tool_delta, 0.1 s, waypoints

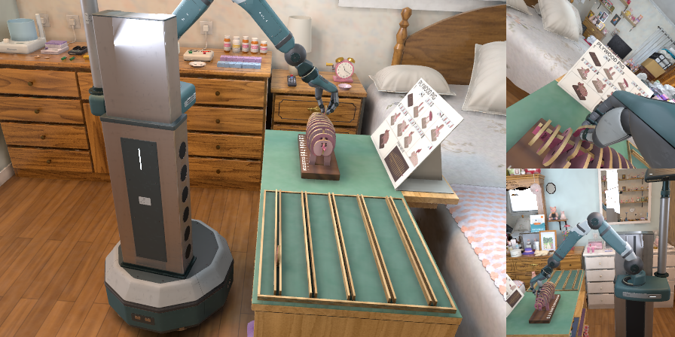R 286 537 1430, 7 100 2, 99 -7 -11, 1, tips 15 40 125, 21 56 126, 4 56 125. Base. Camera 706, 2 49 87, 100 -3 0

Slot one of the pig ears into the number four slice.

R500500501500500500499t500499500i500501500m500501500 B501500500
